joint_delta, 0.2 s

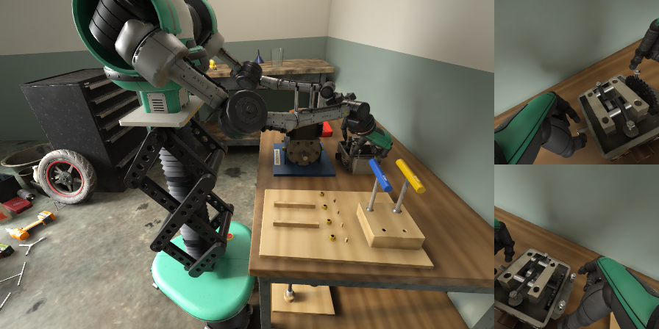R joints 48 5 -44 53 26 -48 38, 640 -6 843, -1 31 -95, 100 1 -1, 62, tips 15 -6 125, 15 99 126, 6 43 74, -10 40 66, -21 39 59. L joints 42 21 -39 61 35 -47 25, 634 163 821, 0 -22 -97, -100 -1 0, 11, tips 15 -28 124, 15 -65 125, 6 -43 75, -10 -40 66, -21 -39 60. Torso joints 333. Base. Camera 313 -736 1242, -11 85 -51, 99 9 -6

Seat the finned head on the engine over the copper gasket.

R498481499449501543489499t500500500i500500500m500500499r500500500l500500500 L502480497449505535480501t500500500i500500500m500500500r500500499l500501500 B500500500
